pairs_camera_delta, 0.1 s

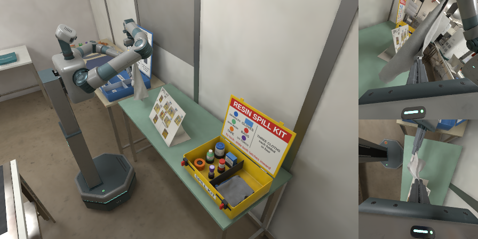R -336 -476 1785, 7 76 64, 82 -41 40, 2. L -414 -373 1962, 37 77 -52, -63 -20 -75, 2. Base. Camera 2094, -4 -78 -63

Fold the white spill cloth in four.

R: position x=-4 y=+8 z=+0 rotation rx=-0.2 ry=-0.3 rz=+0.3 grip=-2 | L: position x=-9 y=-11 z=+5 rotation rx=+9.9 ry=+5.2 rz=-3.0 grip=-2 | base forward=+0 left=+0 turn_left=+0.0
